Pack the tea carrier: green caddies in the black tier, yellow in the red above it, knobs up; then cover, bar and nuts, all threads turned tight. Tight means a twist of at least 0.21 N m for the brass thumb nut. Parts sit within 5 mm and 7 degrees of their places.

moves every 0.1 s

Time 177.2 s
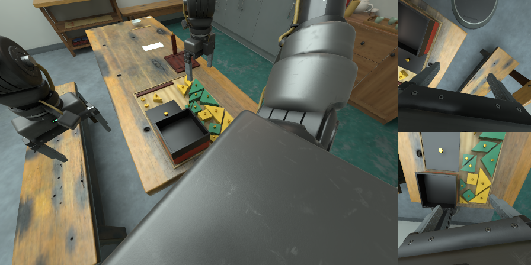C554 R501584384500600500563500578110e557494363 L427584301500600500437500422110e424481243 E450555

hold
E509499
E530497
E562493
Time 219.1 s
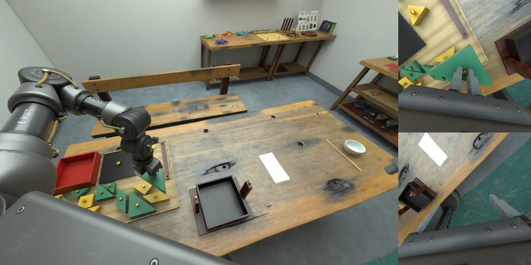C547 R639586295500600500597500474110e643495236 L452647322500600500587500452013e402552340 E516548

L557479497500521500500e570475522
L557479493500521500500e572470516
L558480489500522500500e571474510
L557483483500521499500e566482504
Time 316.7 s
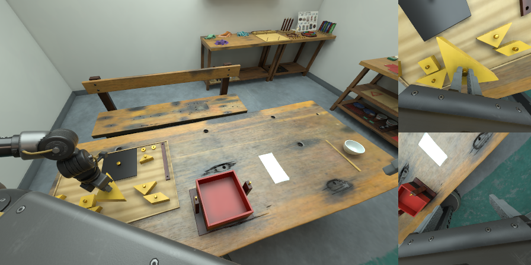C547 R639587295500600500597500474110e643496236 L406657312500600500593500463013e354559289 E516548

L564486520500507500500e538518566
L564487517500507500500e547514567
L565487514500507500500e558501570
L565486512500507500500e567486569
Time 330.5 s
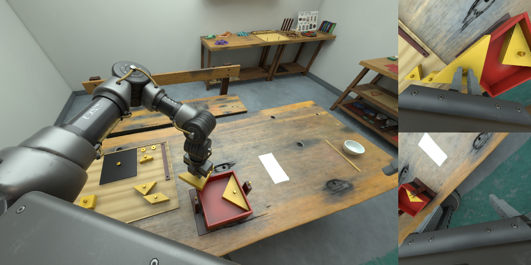C547 R639588295500600500597500474110e643496236 L503650324499600500581500441013e455555348 E516548

L552503496e548503489
L540502497e535504490
L527502497
L517503499
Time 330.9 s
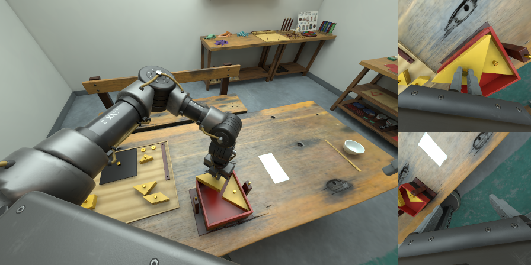C547 R639587295500600500597500474110e643496236 L521651323500600500581500441013e471556344 E516548

hold
L502501500
hold
hold
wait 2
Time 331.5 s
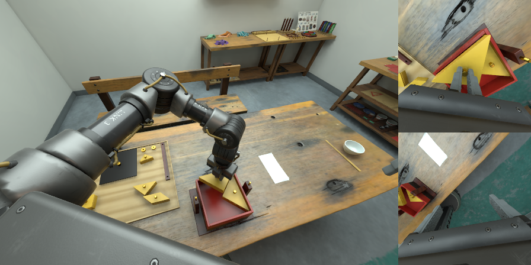C547 R639587295500600500597500474110e643496236 L523652323500600500581500441013e473556343 E516548

hold
L498501499
L498503498
L498506498
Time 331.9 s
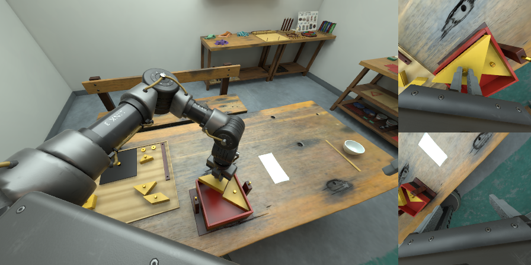C547 R639587295500600500597500474110e643496236 L523653323500600500581500441013e473557343 E516548

L499509499
L499513500
L500516500
L500516500
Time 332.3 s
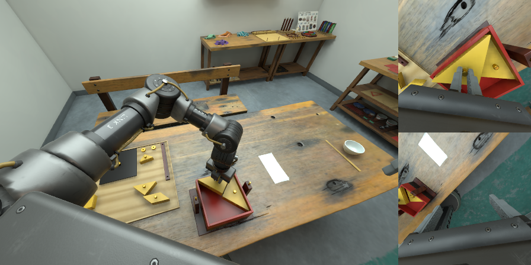C547 R639587295500600500597500474110e643496236 L523659323500600500581500441013e473561343 E516548

L500516500
L500515500
L501515500
L502512501
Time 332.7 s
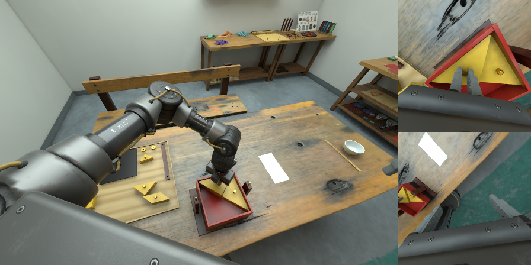C547 R639587295500600500597500474110e643496236 L523665323500600500581500441013e474566342 E516548

L501510501
L501506501
L500504501
hold
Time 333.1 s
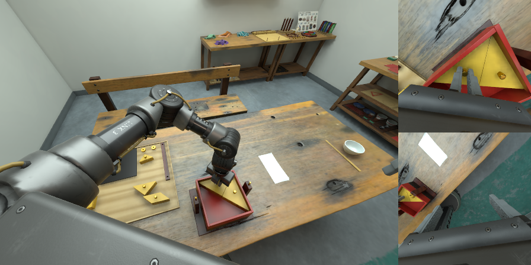C547 R639587295500600500597500474110e643496236 L524668323500600500581500441013e474568341 E516548

hold
hold
L500500499500500500510
L500500499500500500508
hold
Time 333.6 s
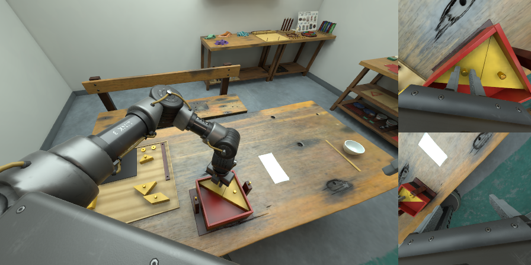C547 R639587295500600500597500474110e643496236 L524668323500600500581500441021e474568341 E516548

hold
L500497500
L500492500
L499485501
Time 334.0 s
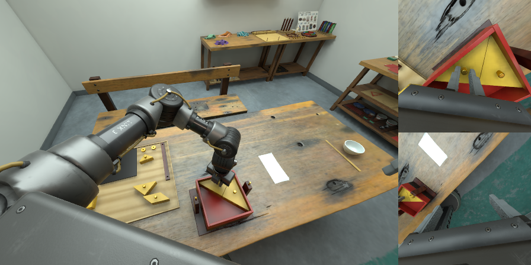C547 R639587295500600500597500474110e643496236 L524666323500600500581500441021e474567342 E516548

L498480501500499500500
L494480503500498500507
L487487506500496500500
L476493511500493500500
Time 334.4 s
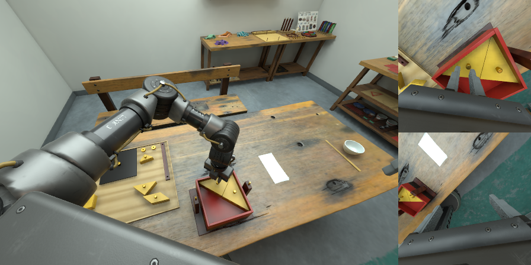C547 R639587295500600500597500474110e643496236 L521659324500600500582500443022e471562344 E516548

L465496516500489500500
L454498521500486500500e453494512
L444500526500483500500e442494511
L436503529500481500500e432496508
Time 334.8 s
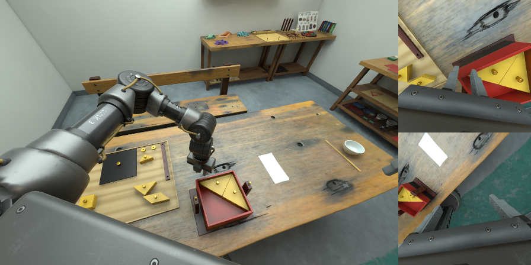C547 R639588295500600500597500474110e643496236 L500659333500600500593500463028e452561348 E516548

L433506531500480500500
L432509531500480500500
L432511531500480500500
L433512531500480500500
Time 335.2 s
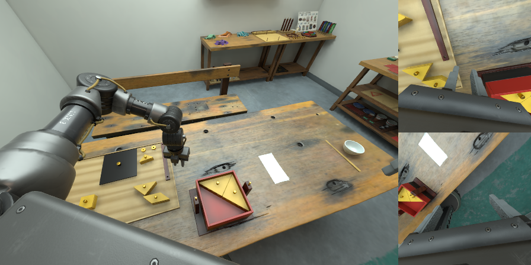C547 R639588295500600500597500474110e643496236 L473663346501600500600500490028e424562346 E516548

L432512531500479500500e441499485
L433511530500479500500e448499483
L431511532500479500500
L434511530500480500500
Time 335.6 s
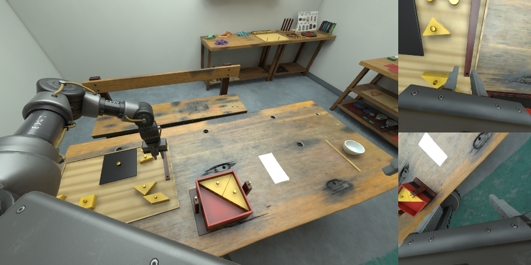C547 R639587295500600500597500474110e643496236 L445667358501600500598499520028e401562339 E516548

L439511528500482500500
L447511525500484501500
L456512520500487501500
L469511515501490500500
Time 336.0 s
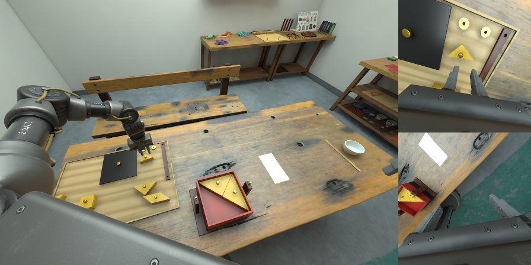C547 R639587295500600500597500474110e643496236 L424672367500600500592500540028e391564333 E516548

L480511509501494500500
L489508505501497500500
L496504502
hold
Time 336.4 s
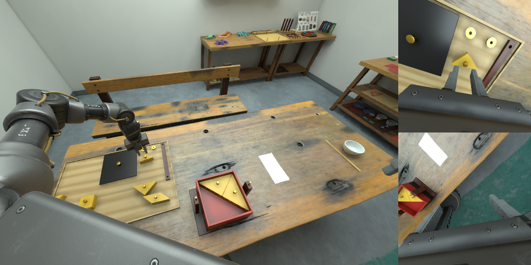C547 R639587295500600500597500474110e643496236 L420675369500600500590499544028e390566332 E516548

hold
hold
hold
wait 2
L500508501500499500500
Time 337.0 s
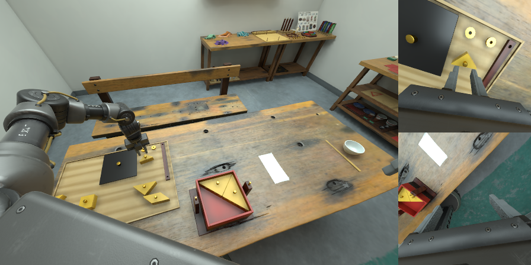C547 R639587295500600500597500474110e643496236 L420675369500600501590499544028e390566332 E516548

L500516501e509507505
L499523501e512512506
L500523502500500500500e511514503
L500519501
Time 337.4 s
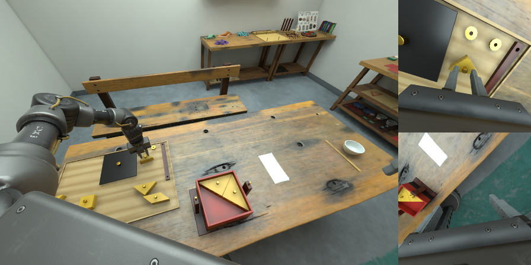C547 R639588295500600500597500474110e643496236 L420684369500600500590500544028e393571333 E516548

L500512500
L500506500
hold
hold
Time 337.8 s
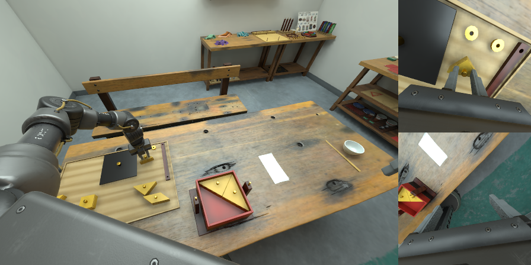C547 R639588295500600500597500474110e643496236 L420687369500600500590500544028e395573334 E516548

L500499499500500501472
hold
L500500500
hold
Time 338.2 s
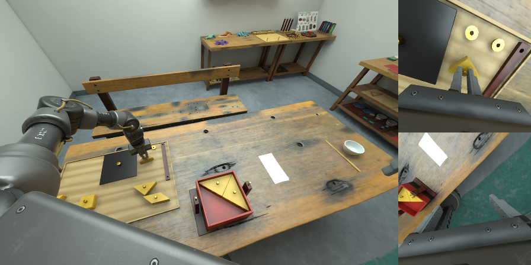C547 R639588295500600500597500474110e643496236 L420686369499600500590500544013e395573334 E516548

hold
hold
L500497500
L500493500
L502486499500501500500
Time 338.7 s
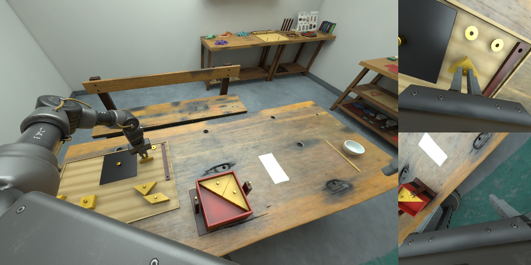C547 R639588295500600500597500474110e643496236 L420685369499600500590500544013e395572333 E516548

L506480496500503500500
L514476490500508500500
L522475485499513500500
L532475478499519500500
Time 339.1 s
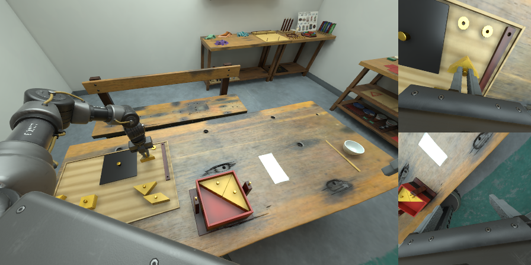C547 R639588295500600500597500474110e643496236 L427675365499600500595501532013e392566334 E516548

L542476473499524500500
L551476467500530500500e517484512
L557476463500533500500
L560475459499535500500
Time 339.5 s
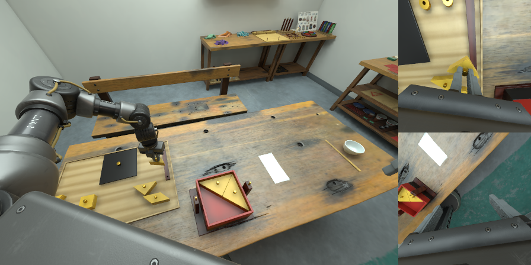C547 R639587295500600500597500474110e643496236 L448665352500600501599501490013e399560338 E516548

L561475459499535500500
L561475460499536500500
L561476460499536500500e561486518
L560476460499535500500e566483515
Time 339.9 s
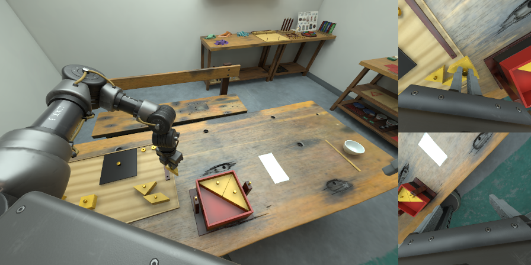C547 R639587295500600500597500474110e643496236 L473655336500600500582501443013e418556346 E516548

L561475460500535500500
L559476461500534500500
L554478464499532500500
L545486469499527500500
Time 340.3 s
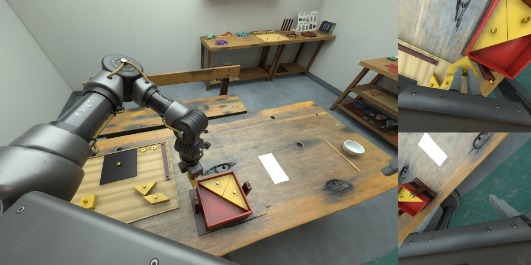C547 R639588295500600500597500474110e643496237 L496646321500600500548501412013e447550349 E516548

L536497475500521500500
L526509482500515499500
L517517489500510499500
L509518494500506500500
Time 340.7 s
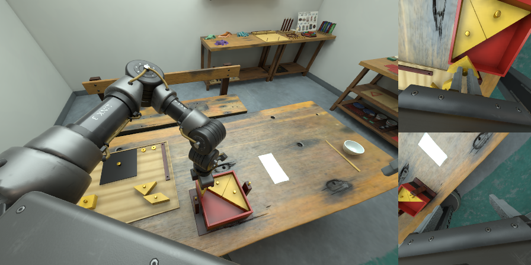C547 R639588295500600500597500474110e643496236 L506650314500600500529500404013e462553347 E516548

L503513498
L500507500
hold
hold
hold
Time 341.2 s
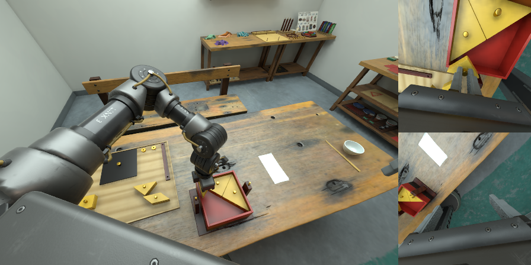C547 R639588295500600500597500474110e643496236 L506653314500600501528501404013e463556346 E516548

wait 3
L501501499e502498500
L501503498e502501500
L501506498500499500500e503504499
L501510499e502508499
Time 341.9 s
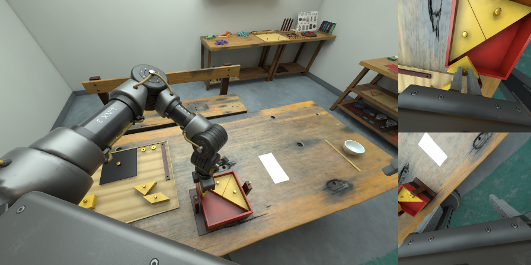C547 R639587295500600500597500474110e643496236 L507653314500600501528501404013e464556346 E516548

L501513500e501511499
L500516500e499512500
L500516500500500499500
L499517500
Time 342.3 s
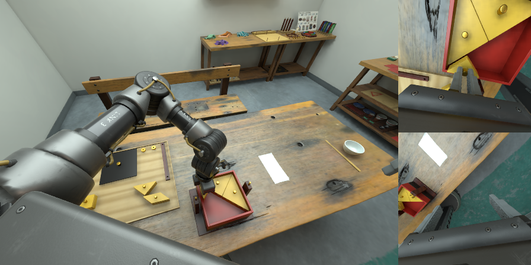C547 R639588295500600500597500474110e643496236 L507660314500600500529500404013e465561345 E516548

L499515500
L499514501
L498512501
L498510501
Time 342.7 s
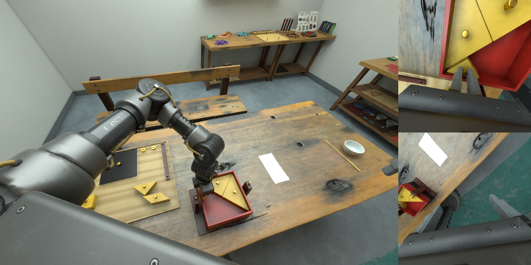C547 R639588295500600500597500474110e643496236 L507665314500600500529500404013e464566345 E516548

L499507500
L500504500
L500502500
hold
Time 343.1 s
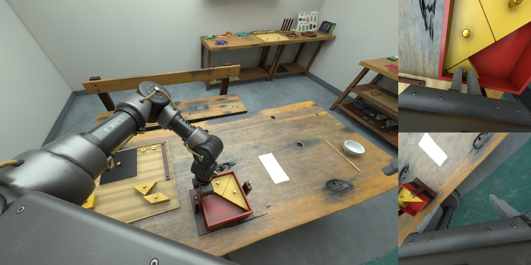C547 R639588295500600500597500474110e643496236 L506668314500600500529500404013e464567345 E516548

L500501500499500500500
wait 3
L500500500
hold
hold
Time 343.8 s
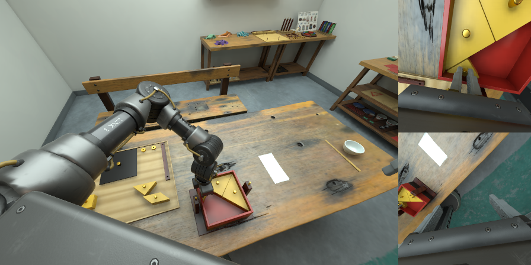C547 R639588295500600500597500474110e643496236 L506668314500600500529499404013e463567345 E516548

hold
L500500500500500500510
L500500500500500500509
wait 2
L500498500
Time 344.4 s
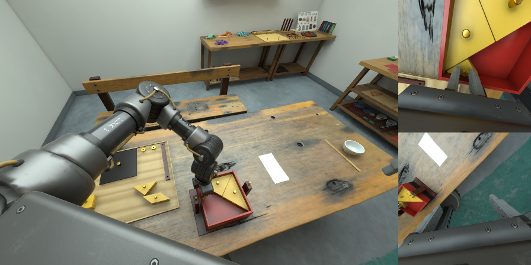C547 R639588295500600500597500474110e643496236 L506668314500600499529499404022e463567345 E516548

L499494500
L499486500
L498477500
L495471499500499500507
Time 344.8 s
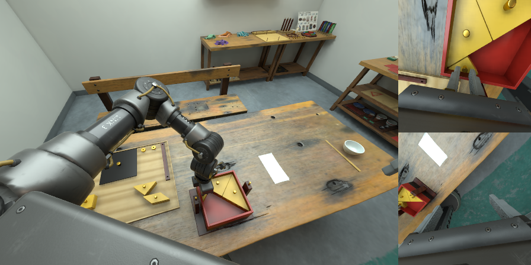C547 R639588295500600500597500474110e643496236 L506662314500600500529499404022e463563346 E516548

L487468499500498500500
L477472499500497500500
L464486499500495500500
L452499498500493501500
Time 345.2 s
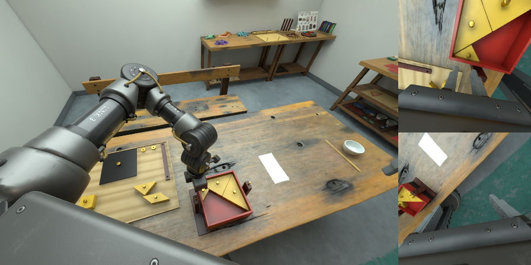C547 R639588295500600500597500474110e643496236 L498652314501600500533500406029e455555348 E516548

L440507498500491501500e449505505
L433510497500490500500e438508501
L428511496500489500500e425511497
L425511496499489500500e414511488
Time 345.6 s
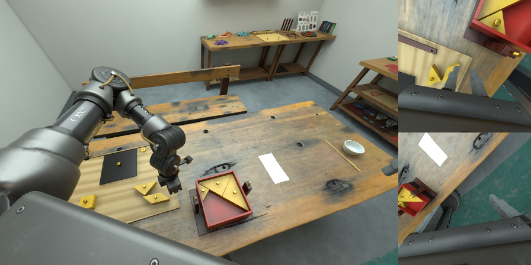C547 R639588295500600500597500474110e643496236 L471656312500600500546500411029e430559348 E516548

L426511496500489500500e411510478
L426512496500488500500
L427512496500488500500e399513448
L425511497500488500500
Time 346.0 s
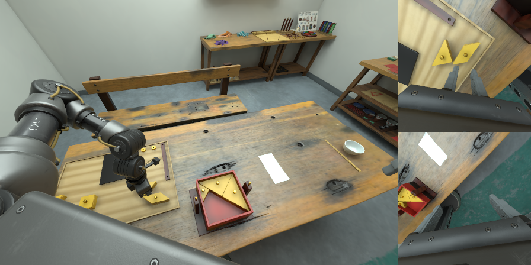C547 R639588295500600500597500474110e643496236 L442660310501600500560499420029e391563333 E516548

L424511497500489501500
L425511496500489500500
L425511496500489500500
L426510497500489500500
